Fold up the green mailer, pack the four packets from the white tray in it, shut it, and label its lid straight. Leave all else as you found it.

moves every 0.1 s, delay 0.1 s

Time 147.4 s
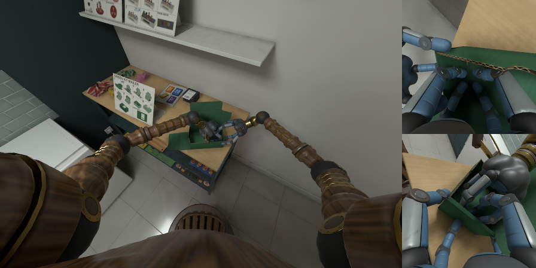C555 R538698388418556493493501600150t500429680i547500679m499599680r457501680e629636297 L531709390560580504449542425028t500526679i522502678m498478677r475500679e404637328 E505555

Rt500501495r508501497 Lt500502501m507490503
Li509494502m507490503
hold
Rt500501505r501499501 Li510494503m508490504
Rt500507506r502498501
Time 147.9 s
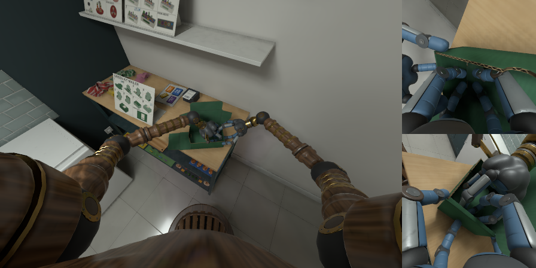C555 R538698388418556494493501600152t500428675i547500679m499599680r457501678e629637296 L531709390560580505450542424028t500524679i522500678m499477678r475500679e403638328 E505555

Rt500507506 Li511494504
Rt500504505r504498501 Lm507490503
Rt500500502r506497500 Lm507490503
Rt500483500r507497500 Li511494503
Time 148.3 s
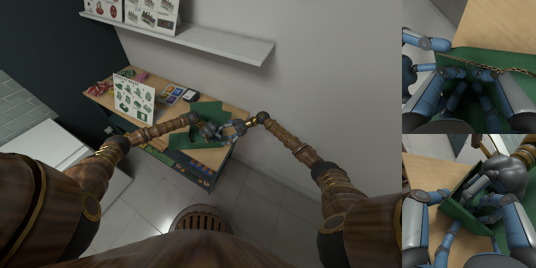C555 R538698388417556494493501600151t500428682i547500679m498599680r456501679e629637296 L530709390560580505450542425028t500524679i523500678m500476679r475500679e403638328 E505555

Rt500475496r508497499
Rt500475496r509498498 Lt500504501i512494503
Rt500484496r509499498 Lm507490503
Rt500496499r510500497 Li512494504
